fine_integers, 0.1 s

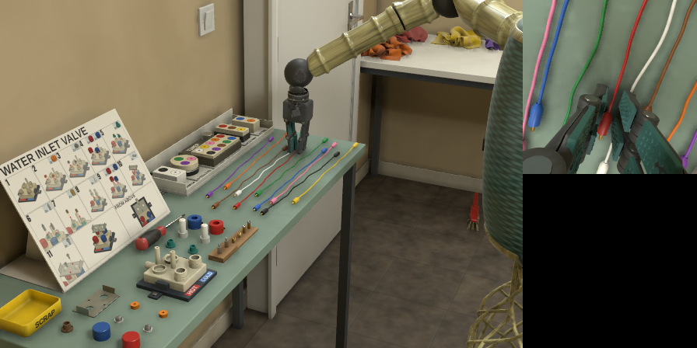R 818 -435 21, 1 0 -100, 100 2 1, 16. Base. Camera -23 1583 906, 39 -82 -41, -90 -43 0
81832,-43455,2093,21917,22462,71,1627,0,0,0

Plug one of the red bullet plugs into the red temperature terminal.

81831,-43506,1939,21935,22472,54,38,1,0,-1
